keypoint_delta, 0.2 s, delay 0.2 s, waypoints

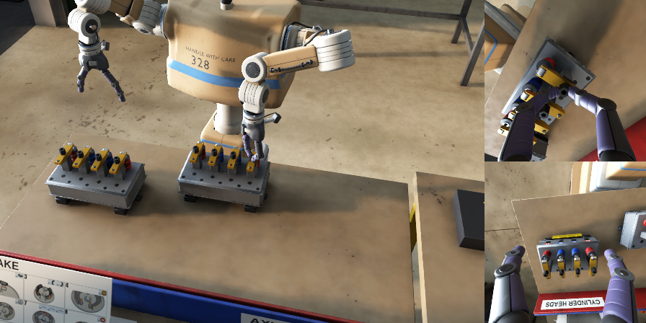R -434 844 1213, 0 100 0, 94 0 -34, 126, tips 0 -74 146, 0 74 147. L 37 963 1053, 0 100 0, 46 1 -89, 8, tips 0 11 144, 0 -14 145. Base. Camera 1142, 0 68 73, 100 -1 0

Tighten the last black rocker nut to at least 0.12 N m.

R500500500500500500500500500t500500500i500500500 L498499501480500507523501493t500462471i500554450 B500500500
